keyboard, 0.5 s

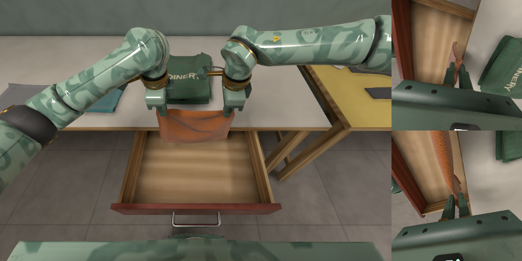R 99 396 351, 0 100 8, 1 -8 100, 10. L -104 397 355, -1 100 7, -1 -7 100, 11. Base. Head 0 55. Camera 1353, 0 82 57, 100 0 0

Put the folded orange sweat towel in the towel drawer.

R> f69 w14 x4 L> a1 f70 w14 x5
